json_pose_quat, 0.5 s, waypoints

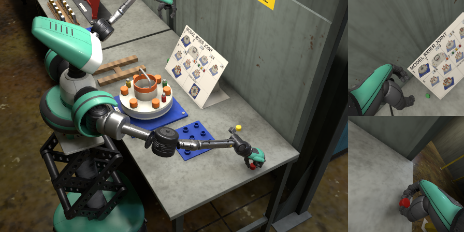R 637 -538 840, 0 -1 -100, 97 -25 0, 19, tips 15 30 124, 23 62 125, 6 66 125, -10 40 60, -21 40 54. L 671 350 1165, 0 0 -100, -98 20 0, 44, tips 15 -15 124, 23 -74 125, 6 -75 125, -10 -40 66, -21 -39 59. Base. Camera -206 -1309 2220, 35 63 -70, 87 -49 -1
{"right": {"position": [0.637, -0.538, 0.840], "rotation": [0.004, 0.790, 0.613, -0.006], "gripper": 0.019, "thumb": [0.015, 0.030, 0.124], "index": [0.023, 0.062, 0.125], "middle": [0.006, 0.066, 0.125], "ring": [-0.010, 0.040, 0.060], "little": [-0.021, 0.040, 0.054]}, "left": {"position": [0.671, 0.350, 1.165], "rotation": [0.000, 0.632, -0.775, -0.003], "gripper": 0.044, "thumb": [0.015, -0.015, 0.124], "index": [0.023, -0.074, 0.125], "middle": [0.006, -0.075, 0.125], "ring": [-0.010, -0.040, 0.066], "little": [-0.021, -0.039, 0.059]}, "base": [0.000, 0.000, 0.000]}

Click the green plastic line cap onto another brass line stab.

{"right": {"position": [0.610, -0.466, 0.883], "gripper": 0.004, "thumb": [0.016, 0.049, 0.117], "index": [0.022, 0.053, 0.122], "middle": [0.005, 0.055, 0.121], "ring": [-0.010, 0.042, 0.056], "little": [-0.021, 0.041, 0.051]}, "left": {"position": [0.691, 0.372, 1.086], "rotation": [-0.005, 0.683, -0.730, -0.004], "gripper": 0.042, "thumb": [0.015, -0.018, 0.125], "index": [0.023, -0.075, 0.125], "middle": [0.006, -0.076, 0.125], "ring": [-0.010, -0.040, 0.067], "little": [-0.021, -0.040, 0.059]}}
